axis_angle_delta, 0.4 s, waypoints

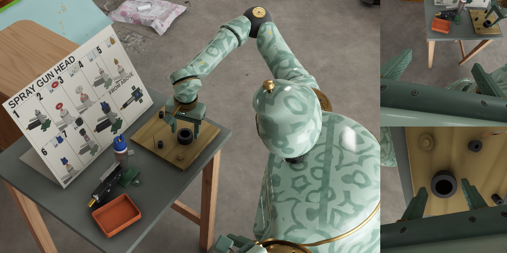R 466 -235 51, 1 1 -100, 100 -6 1, 62. L 276 272 317, 61 -45 -65, -59 -80 -1, 110. Base. Camera 213 651 1125, 17 -64 -75, -96 -27 1

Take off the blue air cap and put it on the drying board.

right position: 2.0 2.5 8.6; rotation: 0.32 -0.22 -0.92 16.1; gripper: 5.0
base: 0.0 0.0 0.0
